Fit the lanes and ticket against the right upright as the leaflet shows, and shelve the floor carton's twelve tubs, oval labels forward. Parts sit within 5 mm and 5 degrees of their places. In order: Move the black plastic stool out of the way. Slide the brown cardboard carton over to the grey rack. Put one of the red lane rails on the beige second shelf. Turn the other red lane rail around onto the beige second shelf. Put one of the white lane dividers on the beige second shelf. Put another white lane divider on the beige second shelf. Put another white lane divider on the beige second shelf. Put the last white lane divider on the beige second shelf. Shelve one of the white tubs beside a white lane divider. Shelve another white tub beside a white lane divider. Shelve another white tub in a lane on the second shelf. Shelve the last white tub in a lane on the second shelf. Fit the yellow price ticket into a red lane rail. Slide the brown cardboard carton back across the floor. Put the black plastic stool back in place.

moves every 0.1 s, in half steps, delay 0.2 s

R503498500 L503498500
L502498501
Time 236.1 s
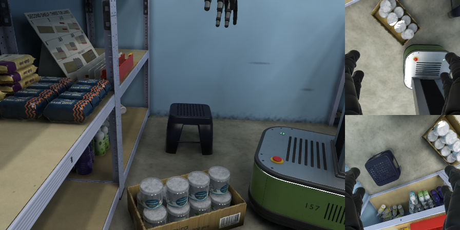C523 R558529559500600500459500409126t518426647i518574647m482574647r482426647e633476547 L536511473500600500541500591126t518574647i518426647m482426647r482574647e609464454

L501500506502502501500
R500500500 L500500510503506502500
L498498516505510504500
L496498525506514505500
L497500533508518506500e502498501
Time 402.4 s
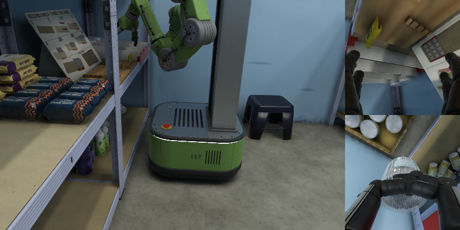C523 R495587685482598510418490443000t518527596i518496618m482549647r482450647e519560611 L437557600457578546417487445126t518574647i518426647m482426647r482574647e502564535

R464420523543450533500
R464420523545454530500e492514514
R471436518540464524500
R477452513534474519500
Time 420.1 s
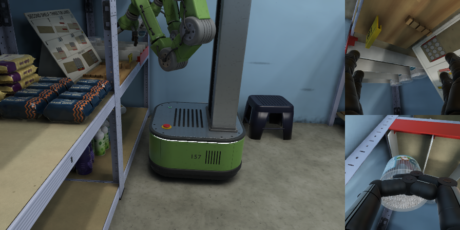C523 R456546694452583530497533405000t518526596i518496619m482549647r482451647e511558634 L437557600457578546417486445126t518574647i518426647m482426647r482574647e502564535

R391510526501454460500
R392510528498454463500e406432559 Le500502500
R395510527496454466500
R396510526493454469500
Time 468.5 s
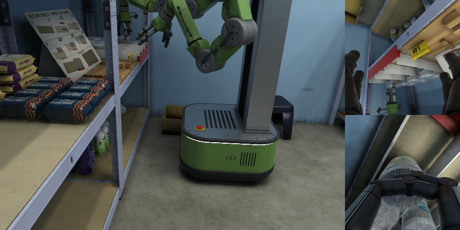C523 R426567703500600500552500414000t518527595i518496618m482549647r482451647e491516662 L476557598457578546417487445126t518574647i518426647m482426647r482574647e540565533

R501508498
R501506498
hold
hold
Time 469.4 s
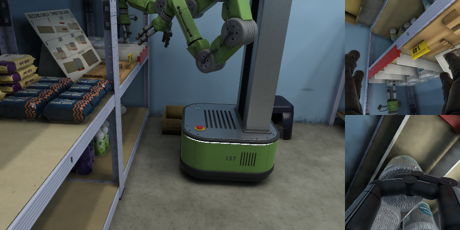C523 R425570703500600500552501414000t518527596i518497618m482553647r482447647e490518662 L476557598457578546417487445126t518574647i518426647m482426647r482574647e540565533

Rm500495500r500504500
Rt500501506r500505500
Rt500500504i500491491r500503500
Rt500499503i500491491
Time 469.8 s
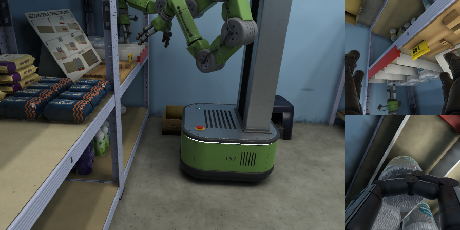C523 R425570703500600500552501414000t518528596i518498619m482557647r482443646e490518662 L476557598457578546417487445126t518574647i518426647m482426647r482574647e540565533

Rt500499503
hold
Rt500500504i500491491
Ri500491490
Rt500501504
Ri500491490
R502498497
Ri500491490
Rt500500503
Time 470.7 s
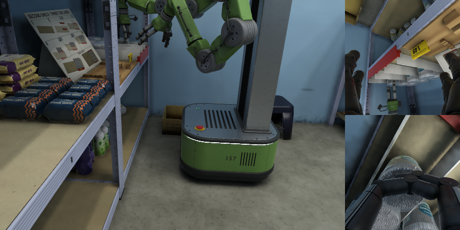C523 R425570703500600500552501414000t518527596i518498620m482555646r482446646e490518662 L476557598457578546417487445126t518574647i518426647m482426647r482574647e540565533

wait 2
R504466498
R512442494502504501500
R535450481504512505500
R557476469504518508500
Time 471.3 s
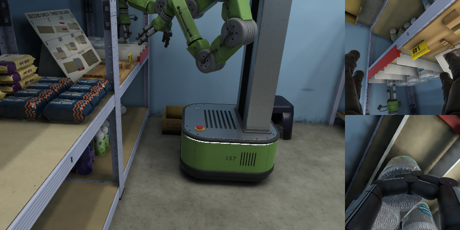C523 R425568702500600500552500414000t518527595i518497620m482555646r482446646e490517662 L476557598457578546417487445126t518574647i518426647m482426647r482574647e540565533

R576490458503522512500
R588492452505528514500
R595492450505530514500
R602494447503532515500
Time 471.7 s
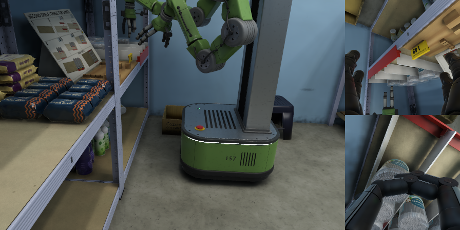C523 R435561697492600504541507409000t518527595i518497620m482555646r482446646e501525656 L476557598457578546417487445126t518574647i518426647m482426647r482574647e540565533

R607500447501532516500
R608528460496528512500
R603562481489524504500
R590596504485516496500e568548474
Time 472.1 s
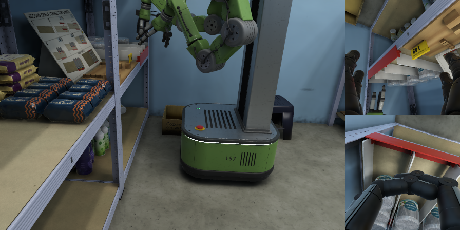C523 R456560687480597511518514403000t518527595i518497620m482555646r482446646e523539644 L476557598457578546417487445126t518574647i518426647m482426647r482574647e540565533

R575614521482510491500e548538487
R569620528481506488500e535534494
R570618527483506489500e527538498 Le498500503
R576612519486508489500
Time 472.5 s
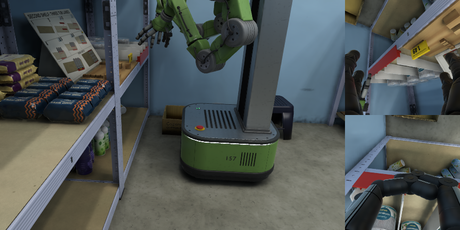C523 R475577687481598504505506400000t518527595i518497620m482555646r482446646e538550638 L476557598457578546417487445126t518574647i518426647m482426647r482574647e540565533

R583608511490512490500
R591600500492516491500
R600594489496518492500
R607584480499520492500
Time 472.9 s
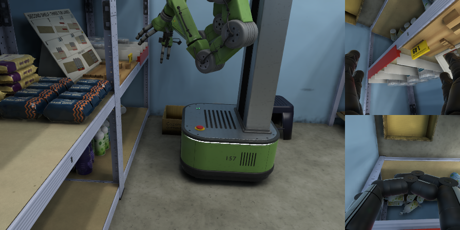C523 R491602691489599494499494400000t518527595i518497620m482555646r482446646e545559636 L476557598457578546417487445126t518574647i518426647m482426647r482574647e540565533

R612576470501522493500
R613572466503524492500
R614570464503526492500
R614570464503526492500
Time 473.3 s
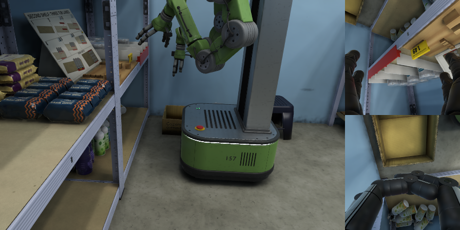C523 R514621687493599493484492402000t518527595i518497620m482555646r482446646e554565624 L476557598457578546417487445126t518574647i518426647m482426647r482574647e540565533

R614570464505524494500
R614570464506524492500
R611568465505524491500
R597560469503522492500
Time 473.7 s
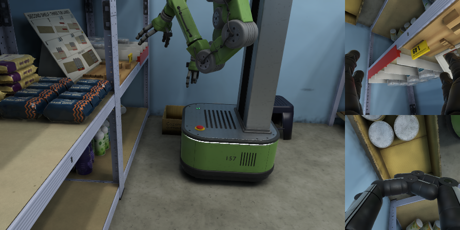C523 R538636680495600496466495406000t518527595i518497620m482555646r482446646e559568608 L476557598457578546417487445126t518574647i518426647m482426647r482574647e540565533

R582550476504518495500
R559536483504512495500
R539522490502508494500
R520508498501504496500
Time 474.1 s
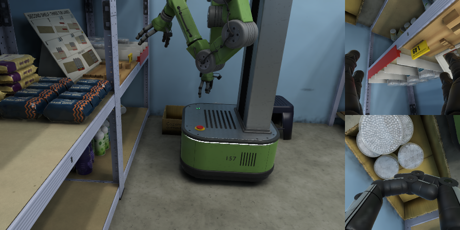C523 R559649674498600499452498413000t518527595i518497620m482555646r482446646e553569600 L476557598457578546417487445126t518574647i518426647m482426647r482574647e540565533

R507502501
hold
hold
hold
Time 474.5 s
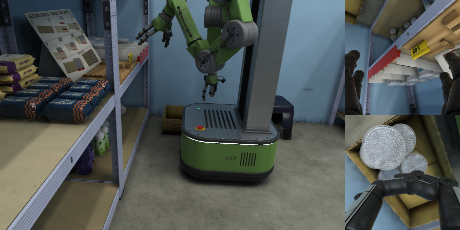C523 R564652672500600500448500415000t518527595i518497620m482555646r482446646e552569600 L476557598457578546417487445126t518574647i518426647m482426647r482574647e540565533

hold
hold
R500500503
hold
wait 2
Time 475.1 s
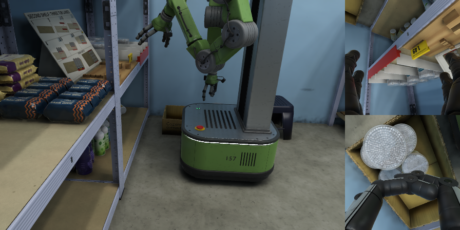C523 R564652673500600500448500414000t518527595i518497620m482555646r482446646e552569600 L476557598457578546417487445126t518574647i518426647m482426647r482574647e540565533

B498500500
B488501500
B473501500
B461501500
B459501501
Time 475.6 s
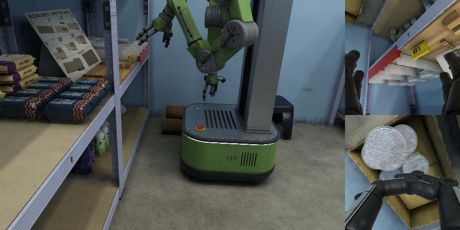C523 R566653673501600500448500414000t518527595i518497620m482555646r482446646e554569600 L477557598457578546417487445126t518574647i518426647m482426647r482574647e542565533

B468502501
B484501500
hold
hold
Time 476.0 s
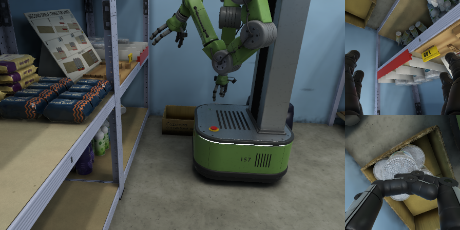C523 R582652671500600500448499414000t518527595i518497620m482555646r482446646e569569598 L494556596456577546418486445126t518574647i518426647m482426647r482574647e557565532

hold
hold
hold
R500500500
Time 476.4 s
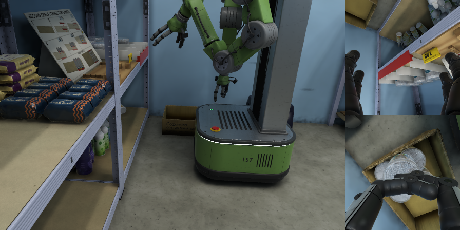C523 R582653671500600500448500414000t518527595i518497620m482555646r482446646e570569598 L494557596457578546417487445126t518574647i518426647m482426647r482574647e558565532

hold
hold
R500512500
R499526502
R496532502
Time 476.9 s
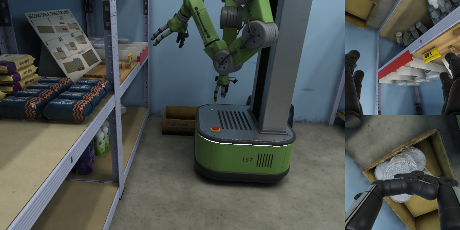C523 R582653671500600500448500414000t518527595i518497620m482555646r482446646e570569598 L494557596457578546417487445126t518574647i518426647m482426647r482574647e558565532

R496530502
R497534500
R500536500
R500532500
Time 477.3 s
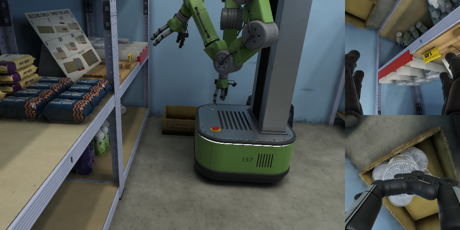C523 R582659672500600499448500414000t518527595i518497620m482555646r482446646e570571600 L494557596457578546417487445126t518574647i518426647m482426647r482574647e558565532

R500526500
R500516500
R501506498
hold
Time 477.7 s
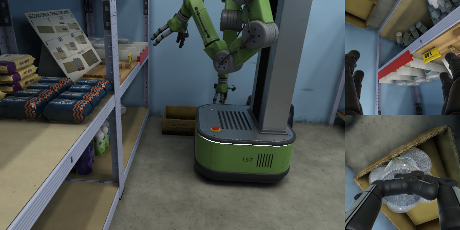C523 R582666672500600499448500414000t518527595i518497620m482555646r482446646e571572602 L494557596457578546417487445126t518574647i518426647m482426647r482574647e558565532

R500500500
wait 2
Rm500491500r500508500
Rm500483500r500517500
Rm500483500r500517500
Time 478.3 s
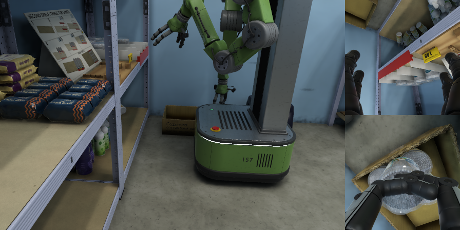C523 R582667672500600500448500414000t518527595i518497620m482555646r482446646e571573603 L494557596457578546417487445126t518574647i518426647m482426647r482574647e558565532

Rm500484500r500517500
Rm500484500
hold
Rt500502505
Rt500502506
Ri500492490
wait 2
R494458501
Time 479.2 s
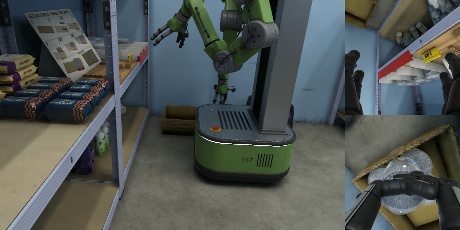C523 R582667672500600500448500414000t518527596i518497619m482550646r482450646e571573603 L494557596457578546417487445126t518574647i518426647m482426647r482574647e558565532

R485418503502496501500
R453408512500490503500
R415416518498484506500
R389426525499480507500
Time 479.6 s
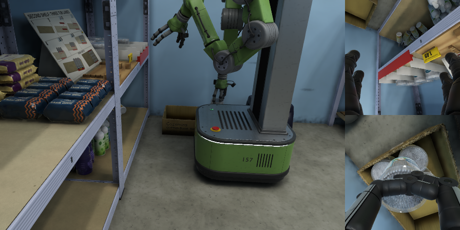C523 R579656672500600500450500413000t518527595i518497618m482550647r482450647e571571600 L494557596457578546417487445126t518574647i518426647m482426647r482574647e558565532

R379432528500476510500
R378434527500476510500
R376434525500476510500
R375436527500476510500
